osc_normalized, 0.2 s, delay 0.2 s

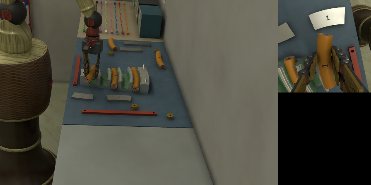R 422 -62 93, 0 1 -100, -99 15 0, 31. Base. Camera 641 -1599 935, 1 86 -51, 99 4 10

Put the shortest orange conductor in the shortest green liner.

[-0.003, 0.003, -0.114, 0.000, 0.000, 0.000, 0.68, 0.000, 0.000, 0.000]
